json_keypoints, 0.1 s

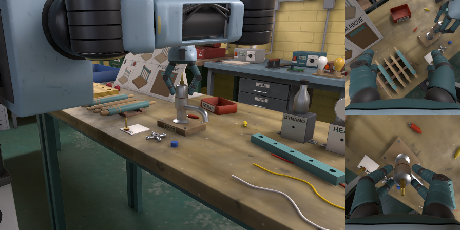R 445 -40 984, 0 0 -100, 71 -70 0, 37, tips 19 -27 131, 19 27 131, -19 26 131, -19 -26 131. L 415 209 1115, 46 -36 -81, -62 -79 0, 112, tips 19 66 131, 19 -66 131, -19 -66 131, -19 66 131. Base. Camera -170 -652 1174, 65 69 -30, 73 -68 1
{"right": {"points": [444.8, -40.0, 1103.8, 424.6, -20.0, 983.8, 465.0, -60.0, 983.8], "thumb": [18.6, -26.6, 131.2], "index": [18.6, 26.5, 130.9], "middle": [-18.6, 26.2, 131.3], "ring": [-18.6, -26.1, 131.2]}, "left": {"points": [359.5, 253.0, 1211.8, 374.3, 157.6, 1114.8, 455.9, 261.0, 1114.9], "thumb": [18.6, 66.1, 131.0], "index": [18.6, -66.1, 131.0], "middle": [-18.6, -66.1, 131.0], "ring": [-18.6, 66.1, 131.0]}, "base": [0.0, 0.0, 0.000]}

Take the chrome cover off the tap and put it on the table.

{"right": {"points": [445.0, -40.0, 1103.8, 429.2, -24.4, 983.8, 460.7, -55.7, 983.8], "thumb": [18.6, -14.6, 131.2], "index": [18.6, 15.5, 130.9], "middle": [-18.6, 14.2, 131.3], "ring": [-18.6, -14.1, 131.2]}, "left": {"points": [359.6, 253.0, 1211.8, 374.4, 157.6, 1114.8, 455.9, 261.0, 1114.9]}}
